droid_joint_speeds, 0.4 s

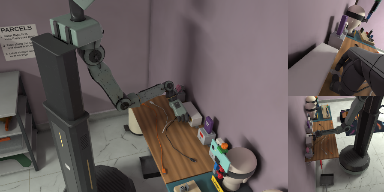R joints 18 17 80 -41 -88 105, 564 -307 18, 25 -16 -96, -49 -87 3, 4, tips 22 38 128, 25 69 131, 8 54 76, -14 51 67. Torso joints 672. Base. Camera -644 -1002 1244, 60 53 -60, 67 -74 2

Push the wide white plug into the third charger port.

[0.00, -0.05, 0.07, 0.00, -0.02, -0.01, 1.00, 0.000, 0.002, -0.003, 0.000, 0.000, 0.000, 0.000, 0.000, 0.000, 0.000, 0.000, 0.000, 0.000, 0.000, 0.000, 0.000]
